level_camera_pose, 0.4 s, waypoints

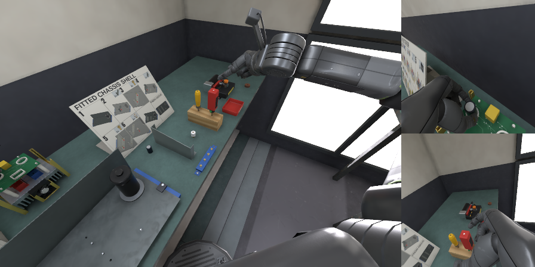R 88 249 522, -67 64 38, 49 0 87, 47, tips 15 4 125, 15 89 125, 6 44 74, -10 40 66, -21 39 60. L -707 468 257, -24 91 34, 82 1 57, 11, tips 15 -28 124, 15 -64 125, 7 -44 72, -10 -40 64, -21 -39 58. Base. Head -16 47. Camera 631, 0 73 68, 100 1 0
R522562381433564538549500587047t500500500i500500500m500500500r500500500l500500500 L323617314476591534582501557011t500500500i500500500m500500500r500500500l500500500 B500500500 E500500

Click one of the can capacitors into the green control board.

Rr500500499 L323616314476591534582501557000t500494499i501505499m500500496r500499497l500499497
